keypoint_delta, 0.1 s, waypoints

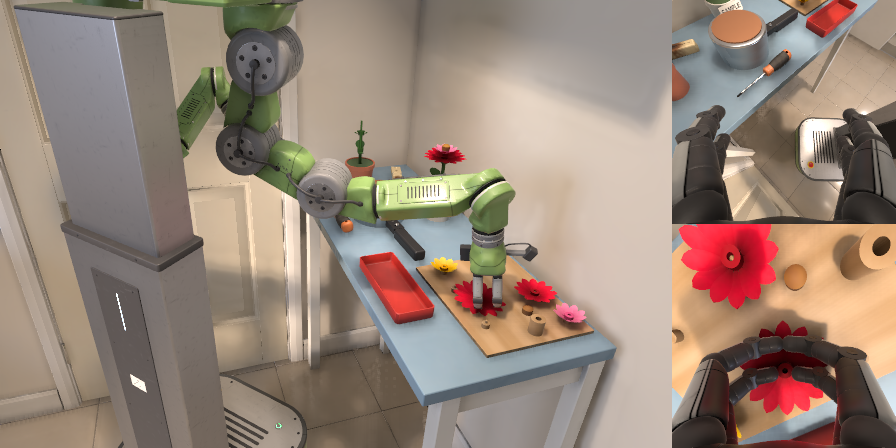R 328 630 829, 17 99 2, -26 7 -96, 0, tips 18 -7 131, 18 6 131, -18 16 130, -18 -14 130. L -179 494 1269, 58 73 -36, -50 -2 -86, 126, tips 18 74 147, 18 -74 147, -18 -74 147, -18 74 147. Base. Camera 644, 1 48 88, 100 -2 0

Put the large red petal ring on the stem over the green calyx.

R500500500500501500500501500t500502498i500494497m500496499r500504499 L500500500501500500499501501 B500500500
